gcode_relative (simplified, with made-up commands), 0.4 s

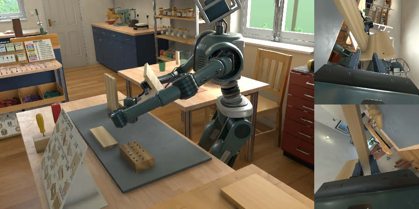R 418 26 196, -1 100 -1, -49 -2 -87, 18. L 450 253 239, -31 -95 -6, -4 -5 100, 36. Base. Camera 320 1534 737, 3 -93 -37, -100 -1 -5

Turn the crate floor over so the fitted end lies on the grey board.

T1 G91 G1 X15.0 Y-0.2 Z-9.2 A0.5 B-21.4 C-0.4 S0.4
